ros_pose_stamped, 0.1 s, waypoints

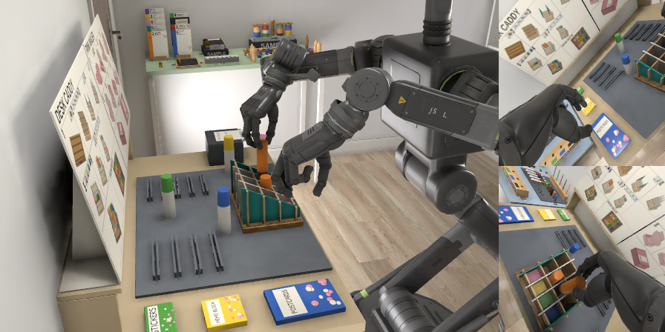R 453 0 192, 0 1 -100, 87 50 1, 20, tips 15 27 124, 24 62 126, 6 63 125, -10 42 56, -22 42 51. L 451 339 240, 0 0 -100, -97 26 0, 36, tips 15 -21 125, 24 -72 125, 7 -72 126, -10 -40 66, -22 -39 59. Base. Camera 693 1106 676, -17 -88 -44, -98 19 -2
right_pose: {position: {x: 0.4534, y: -0.0003, z: 0.1924}, orientation: {x: -0.499, y: -0.866, z: -0.005, w: 0.000}}
right_gripper: {position: 0.0197}
right_thumb: {thumb_x: 0.0148, thumb_y: 0.0274, thumb_z: 0.1241}
right_index: {index_x: 0.0241, index_y: 0.0616, index_z: 0.1256}
right_middle: {middle_x: 0.0061, middle_y: 0.0627, middle_z: 0.1251}
right_ring: {ring_x: -0.0104, ring_y: 0.0422, ring_z: 0.0561}
right_little: {little_x: -0.0220, little_y: 0.0421, little_z: 0.0511}
left_pose: {position: {x: 0.4515, y: 0.3395, z: 0.2397}, orientation: {x: 0.610, y: -0.792, z: -0.001, w: 0.001}}
left_gripper: {position: 0.0362}
left_thumb: {thumb_x: 0.0146, thumb_y: -0.0209, thumb_z: 0.1245}
left_index: {index_x: 0.0242, index_y: -0.0717, index_z: 0.1254}
left_middle: {middle_x: 0.0065, middle_y: -0.0725, middle_z: 0.1256}
left_ring: {ring_x: -0.0099, ring_y: -0.0402, ring_z: 0.0657}
left_little: {little_x: -0.0218, little_y: -0.0391, little_z: 0.0592}
base: {forward: 0.0000, left: 0.0000, turn_left: 0.000}

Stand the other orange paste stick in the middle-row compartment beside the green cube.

right_pose: {position: {x: 0.4537, y: 0.0003, z: 0.1576}, orientation: {x: -0.500, y: -0.866, z: 0.000, w: 0.000}}
right_gripper: {position: 0.0052}
right_thumb: {thumb_x: 0.0170, thumb_y: 0.0490, thumb_z: 0.1174}
right_index: {index_x: 0.0218, index_y: 0.0491, index_z: 0.1214}
right_middle: {middle_x: 0.0057, middle_y: 0.0520, middle_z: 0.1208}
right_ring: {ring_x: -0.0105, ring_y: 0.0423, ring_z: 0.0558}
right_little: {little_x: -0.0214, little_y: 0.0413, little_z: 0.0507}
left_pose: {position: {x: 0.4512, y: 0.3396, z: 0.2399}, orientation: {x: 0.610, y: -0.792, z: 0.000, w: 0.001}}
left_gripper: {position: 0.0364}
left_thumb: {thumb_x: 0.0147, thumb_y: -0.0202, thumb_z: 0.1245}
left_index: {index_x: 0.0242, index_y: -0.0714, index_z: 0.1254}
left_middle: {middle_x: 0.0065, middle_y: -0.0724, middle_z: 0.1255}
left_ring: {ring_x: -0.0100, ring_y: -0.0403, ring_z: 0.0657}
left_little: {little_x: -0.0216, little_y: -0.0391, little_z: 0.0593}
base: {forward: 0.0000, left: -0.0005, turn_left: 0.000}
